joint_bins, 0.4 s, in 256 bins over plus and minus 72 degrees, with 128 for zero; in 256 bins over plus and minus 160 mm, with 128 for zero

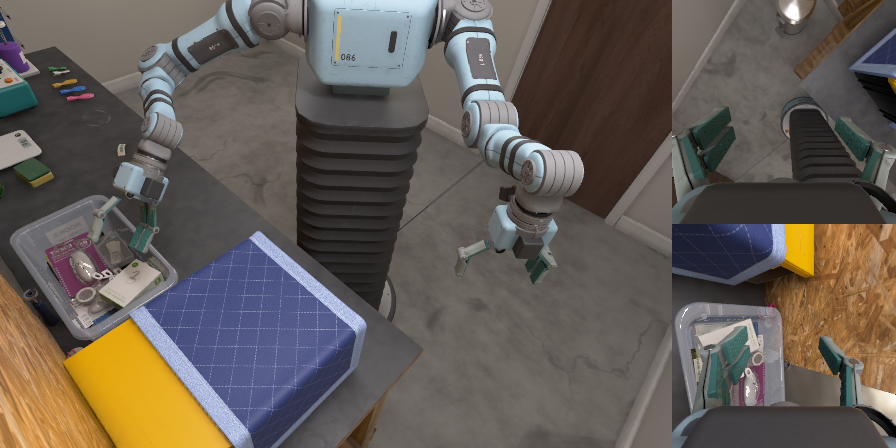R joints -11 62 112 18 -55 -18, 441 -490 249, 72 -33 -61, 43 -49 76, 88. L joints 70 0 45 0 -115 0, 553 212 315, 0 0 -100, 0 -100 0, 120. Torso joints 497. Camera 995 -114 902, -68 6 -73, 2 100 6

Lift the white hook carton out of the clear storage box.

145 117 114 148 103 169 187 128 128 128 128 128 128 255 128
